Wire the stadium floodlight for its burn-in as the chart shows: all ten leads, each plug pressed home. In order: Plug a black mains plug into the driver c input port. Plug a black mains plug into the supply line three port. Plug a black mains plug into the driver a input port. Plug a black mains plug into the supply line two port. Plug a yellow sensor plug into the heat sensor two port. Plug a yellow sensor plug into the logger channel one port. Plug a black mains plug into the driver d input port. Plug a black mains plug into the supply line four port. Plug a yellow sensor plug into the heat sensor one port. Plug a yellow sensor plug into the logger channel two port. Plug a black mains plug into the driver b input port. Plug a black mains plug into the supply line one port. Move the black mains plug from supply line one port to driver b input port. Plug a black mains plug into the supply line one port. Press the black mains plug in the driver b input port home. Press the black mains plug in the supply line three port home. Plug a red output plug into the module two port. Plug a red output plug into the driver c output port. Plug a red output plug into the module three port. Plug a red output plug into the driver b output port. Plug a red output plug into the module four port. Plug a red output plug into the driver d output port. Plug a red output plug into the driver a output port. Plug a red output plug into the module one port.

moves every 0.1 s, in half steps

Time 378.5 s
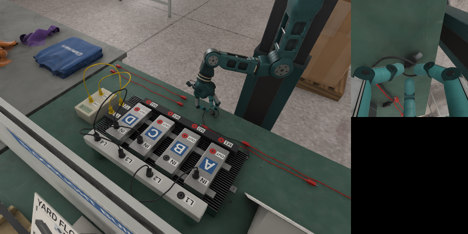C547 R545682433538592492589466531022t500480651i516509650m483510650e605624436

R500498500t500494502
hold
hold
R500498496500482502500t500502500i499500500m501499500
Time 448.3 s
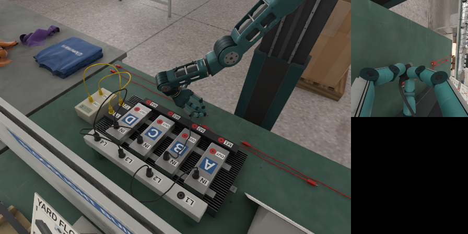C547 R534683427580556480523439424008t500483652i503502650m486508652e550609432

Rt500516492
Ri485491489
Rm520489488
hold
hold
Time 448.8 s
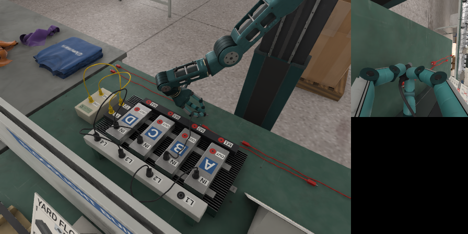C547 R534683427580556480523439424006t500484652i502501650m487508652e550609432

R498496494490506504500
R499490486478514507500
R499480482465520513500
R499470480459524518500t500516492i484491488m521488487
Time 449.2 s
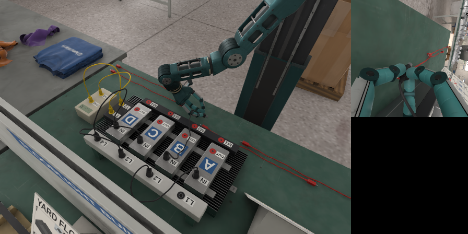C547 R533680423573556462520428434006t500484652i502501650m487508652e555613435

R499470482463532523500t500518490i482489485m523487484
R503474486471542525500t500520489i479488483m526485482
R504478490479556525500t500521488i478488481m527485480
R504478490485566523500i479488482
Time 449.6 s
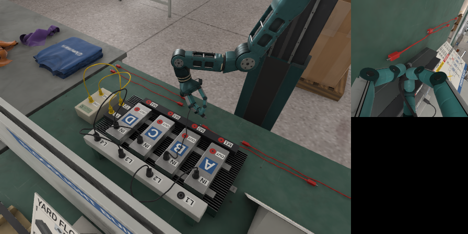C547 R533675420544557431514419442005t500484652i502501649m487507652e572620440

R504468490487572520500
R505458486489572518500
R505454476493572516500
R503454464498572510500
